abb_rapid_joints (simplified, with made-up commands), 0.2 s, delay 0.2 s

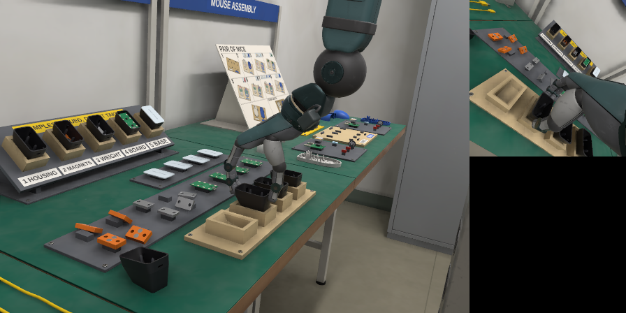R joints 90 47 129 -32 1, 72 -451 58, 1 1 -100, -2 -100 -1, 53, tips 15 12 125, 24 80 125, 6 80 125. Torso joints 729. Base. Camera 705 -169 310, -86 -44 -28, -47 88 8
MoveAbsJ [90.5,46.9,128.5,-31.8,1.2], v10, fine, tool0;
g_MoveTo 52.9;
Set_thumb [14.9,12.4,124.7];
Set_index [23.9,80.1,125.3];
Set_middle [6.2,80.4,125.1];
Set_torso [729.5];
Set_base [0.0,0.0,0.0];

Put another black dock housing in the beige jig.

MoveAbsJ [90.5,48.3,127.9,-32.7,1.2], v30, fine, tool0;
g_MoveTo 38.2;
Set_thumb [15.7,21.4,124.3];
Set_index [23.1,76.0,124.6];
Set_middle [6.1,77.4,124.5];
